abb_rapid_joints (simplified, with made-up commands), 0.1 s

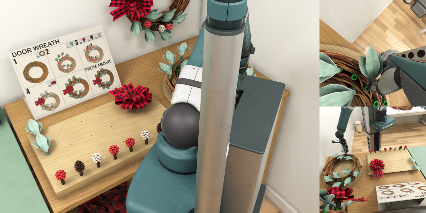R joints 91 53 87 40 126, 72 -582 53, 48 -36 -80, -64 48 -60, 0, tips 18 49 120, 17 71 107, 6 43 74. Torso joints 717. Base. Camera -165 583 940, 34 -69 -64, -91 -42 -3
MoveAbsJ [90.6,53.1,87.0,40.1,126.2], v10, fine, tool0;
g_MoveTo 0.0;
Set_thumb [18.2,49.3,119.5];
Set_index [16.8,70.7,107.4];
Set_middle [6.4,43.4,74.5];
Set_torso [716.6];
Set_base [0.0,0.0,0.0];

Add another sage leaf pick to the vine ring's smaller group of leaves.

MoveAbsJ [90.5,53.1,86.9,40.0,126.2], v10, fine, tool0;
Set_thumb [20.2,37.3,124.5];
Set_index [16.8,69.6,107.3];
Set_middle [6.4,43.4,74.6];
Set_base [0.1,0.0,0.0];
